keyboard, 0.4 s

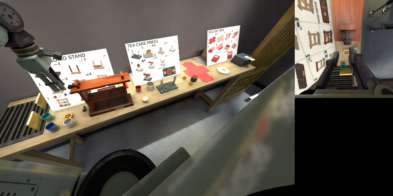R -405 303 340, 0 100 0, 33 0 -94, 28. Base. Camera 1328, 0 76 65, 100 0 0

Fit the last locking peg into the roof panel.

> d5 w14
